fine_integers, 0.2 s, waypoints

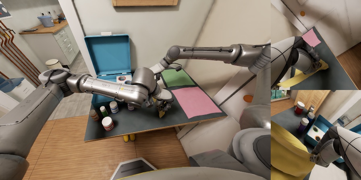R 563 -217 120, 1 3 -100, 4 100 3, 0, tips 16 33 134, 19 49 134, 7 49 135, -12 52 131. L 367 -209 120, 0 -1 -100, 4 100 -2, 0, tips 18 -45 132, 25 -60 135, 6 -49 133, -12 -52 132. Base. Head -12 46. Camera 135 -18 540, 68 -14 -72, -20 -98 0
56264,-21666,11999,562,31348,412,0,1570,3327,13427,1915,4880,13352,686,4925,13473,-1163,5178,13086,36717,-20927,11959,-590,-31364,235,0,1787,-4533,13204,2472,-6010,13530,612,-4950,13348,-1163,-5177,13157,0,0,0,-2023,7992

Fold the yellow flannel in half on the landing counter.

56252,-22885,14087,544,31370,409,0,1767,5610,12628,2148,3930,12926,584,4531,13215,-1164,5172,13087,36688,-22244,14070,-578,-31365,260,0,1879,-5992,12615,2290,-4841,13101,580,-4698,13184,-1164,-5251,13154,0,-4,0,-2025,7992
